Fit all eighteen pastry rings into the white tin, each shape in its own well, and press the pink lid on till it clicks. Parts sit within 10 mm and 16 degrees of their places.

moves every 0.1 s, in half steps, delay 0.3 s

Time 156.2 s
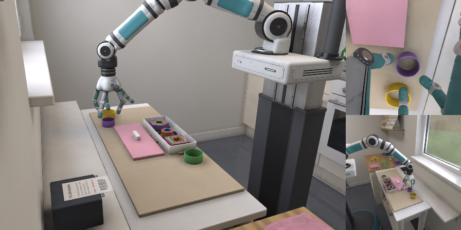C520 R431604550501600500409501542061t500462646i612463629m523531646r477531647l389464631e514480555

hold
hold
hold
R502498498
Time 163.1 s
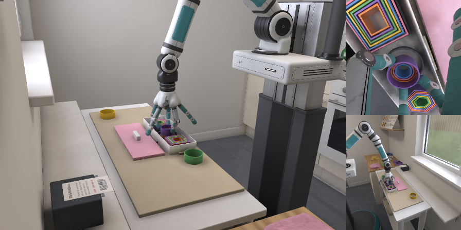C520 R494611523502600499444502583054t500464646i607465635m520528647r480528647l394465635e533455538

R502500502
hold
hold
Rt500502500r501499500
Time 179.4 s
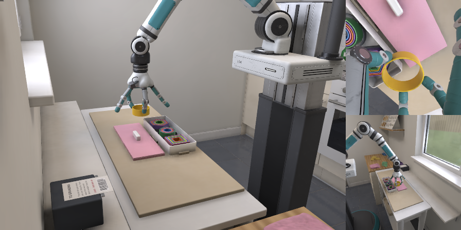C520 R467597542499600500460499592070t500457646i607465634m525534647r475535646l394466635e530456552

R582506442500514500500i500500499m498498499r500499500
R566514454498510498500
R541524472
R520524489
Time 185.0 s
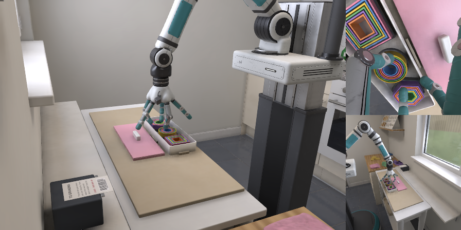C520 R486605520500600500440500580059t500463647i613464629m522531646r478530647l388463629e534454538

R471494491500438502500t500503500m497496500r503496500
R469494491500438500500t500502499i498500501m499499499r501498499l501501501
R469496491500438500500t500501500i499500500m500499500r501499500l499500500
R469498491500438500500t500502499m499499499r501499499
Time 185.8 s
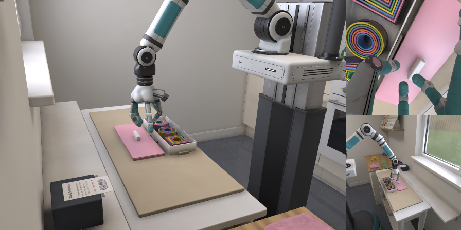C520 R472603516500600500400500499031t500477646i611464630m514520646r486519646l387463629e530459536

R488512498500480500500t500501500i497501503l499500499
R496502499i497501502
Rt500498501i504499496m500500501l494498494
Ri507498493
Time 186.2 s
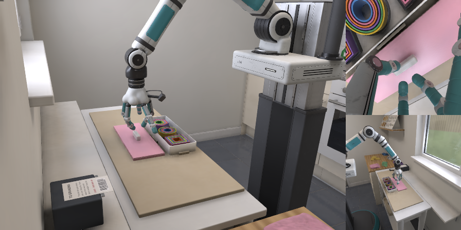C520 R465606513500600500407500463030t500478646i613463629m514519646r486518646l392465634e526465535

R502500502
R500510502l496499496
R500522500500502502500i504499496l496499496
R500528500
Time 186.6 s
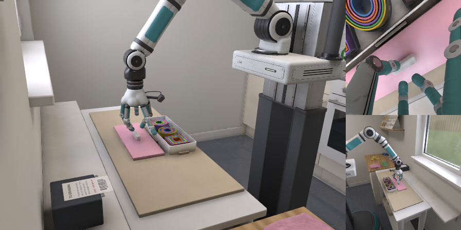C520 R464606513500600500408500460030t500477647i608465634m514519647r487518646l391465633e526465535

R500528500
R500526502
R502522502
R502512502
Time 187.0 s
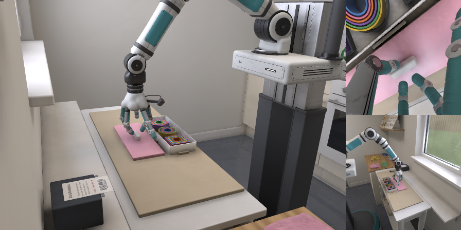C520 R464610513500600500408500460030t500477647i609465633m514519647r487518646l391465633e524468534

hold
hold
Rt500502500m499498500
Rt500505500m497496500r503497501
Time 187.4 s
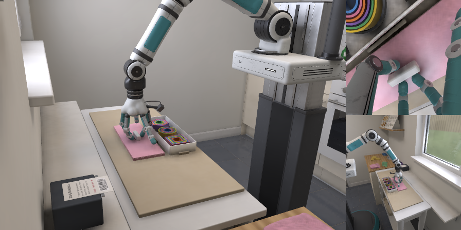C520 R464615513500600500408500461030t500477647i609465633m514519647r487518646l391465632e522471534

hold
Rt500506500m496496500r503496500
Rt500505500m496495500r504495500
Rt500501500
Rm496495499r504495499
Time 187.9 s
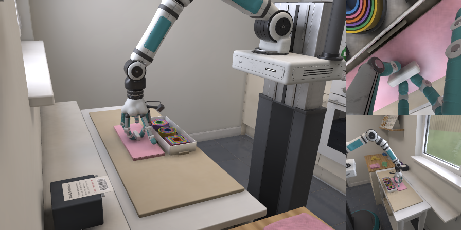C520 R464615513500600500408499461024t500481647i609465633m512516647r488516647l391465632e522471534

Rt500504498m498498498r502498498l497498497
Rt500509496i502499498m497496497r503496497l498499498
Rt500513494i499500501m496493496r504494496l502500501
R500496500t500513493i496501504m496491495r505492495l505502505
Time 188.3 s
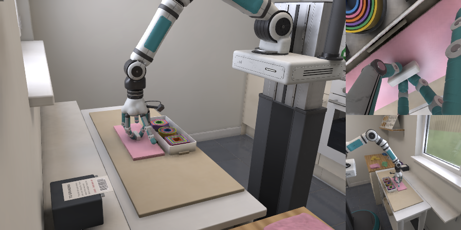C520 R463615513499600500408499461015t500482647i609465633m508512647r491512647l390465632e522471534

R500472500t500512494i494502504r504491495l506502505
R504444503t500511494i494502504l505502504
R523426510i494502504
R544426517i493502504l503501502
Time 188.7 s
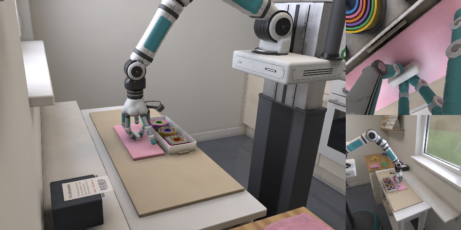C520 R464615513500600500408500461013t500485647i606466635m508512647r492512646l395466636e522471534

R571452525
R592484533i493502504l501500501
R598500535500498498500i493502504m497491495r503491495l503501502
R590504532
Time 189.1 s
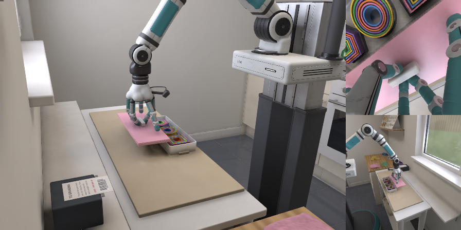C520 R468602515499600500408499461013t500485647i599468640m507512647r492512646l399467639e529460536

R567512525
R542520515500500500500
R519514507
hold
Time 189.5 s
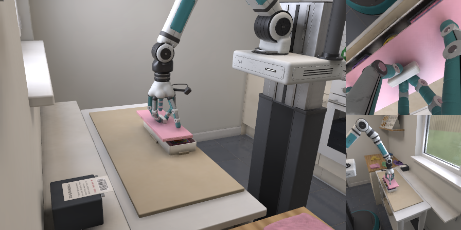C520 R490601522499600500408499460013t500485647i591470644m507512646r492512646l402468641e538450539

hold
R500500502499500496500
R497504504499500494500
R497508504i499500500m498490495r502491496l501500501
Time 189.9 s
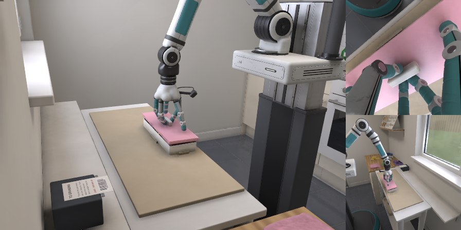C520 R493603523499600500408499460013t500485647i590471645m507512646r492512646l402468641e538450539

R500508502
R502506502l500500499
R502504502l498499498
R502506502l499500499
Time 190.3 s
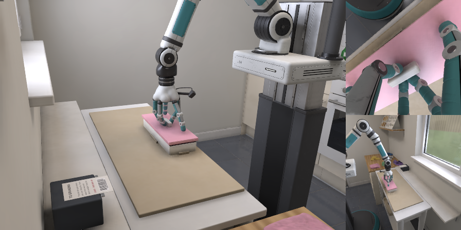C520 R493605523502600499408502460013t500485647i589471645m508512646r492512646l402468642e536452539

R500506502l504501502
R500506502
R502506502
Rm499491496r501491496l504501502
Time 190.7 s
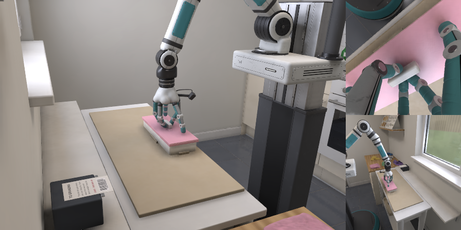C520 R493607523502600499408502460013t500485647i589471645m508511646r492512646l402468641e535453539

hold
hold
R502496502l502501501
R502488502
R502482502
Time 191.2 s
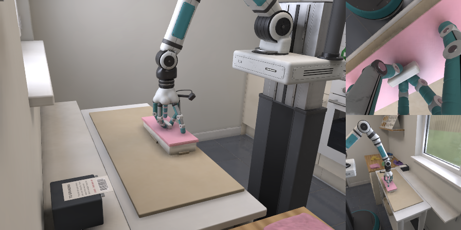C520 R493607523502600499408501460013t500484647i589471645m508511646r492511646l409470644e535453538

R502478502
hold
R502494502
hold
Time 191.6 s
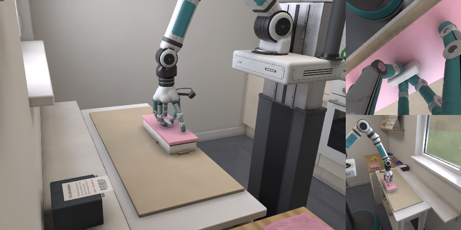C520 R493605523502600499408501460013t500484647i589471645m508511646r492511646l410471645e536452539

hold
R499500504500500498500
R499504506
R499506506
R500506502
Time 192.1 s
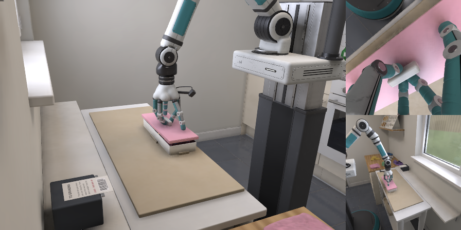C520 R493604523502600499408502460013t500484647i589471645m508511646r492511646l410471645e537451539

R500506500
R500506500
R502506502t500512493m500490496r500491496
R502506502
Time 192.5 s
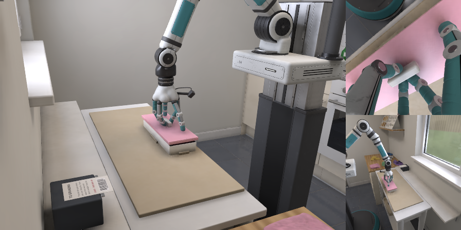C520 R492605524503600499408503460013t500484647i589471645m508511646r492511646l410471645e535452539

R502506502
R502506502
hold
R502506502
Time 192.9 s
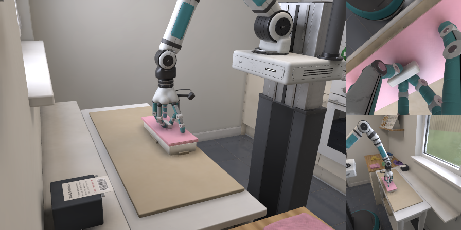C520 R492607524503600499408502460013t500484647i589471645m508511646r492511646l410471645e534453539

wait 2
R502498502
R502490502
R502482502
R502478502
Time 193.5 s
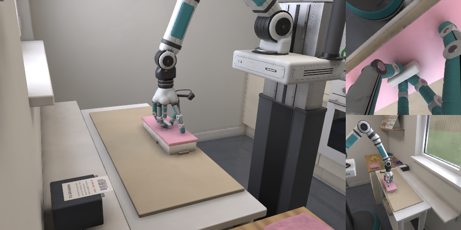C520 R492607523503600499408502460013t500484647i589471645m508510646r492511646l410471645e534454539

R502484502
hold
hold
hold
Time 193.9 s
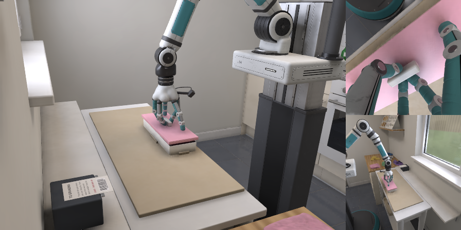C520 R492604524503600499408502460013t500484647i589471645m508511646r492511646l410471645e536452539

R503500496t500513493r499491497l501500500
R505502493502502500500
R503504494
R500506498
R500506502
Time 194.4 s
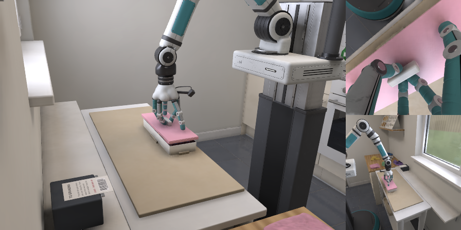C520 R493604523503600499408502460013t500484647i589471645m508511646r492511646l411471645e536451539

R502504502
R502506502
R502508502
R502510502
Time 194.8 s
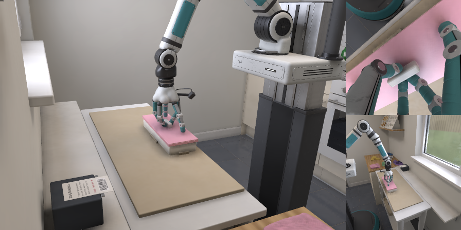C520 R493605522503600501408503461013t500484647i589471645m508511646r491511647l411471645e535453538

R502512502
R504514503
Rm494493495r506494495
hold
